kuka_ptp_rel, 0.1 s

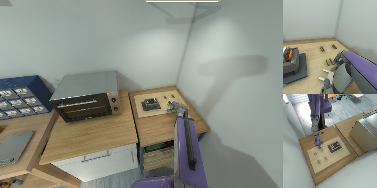R joints 20 79 24 20 -36 15, 672 -148 41, 30 40 -87, 80 -60 0, 26, tips 16 17 106, 16 79 105, 7 36 87, -8 31 78, -18 32 70. Torso joints 649. Base. Camera 40 163 787, 75 -6 -66, -8 -100 0

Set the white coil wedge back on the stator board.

PTP_REL {A1 -0.04, A2 -0.18, A3 0.8, A4 0.04, A5 0.18, A6 -0.03}
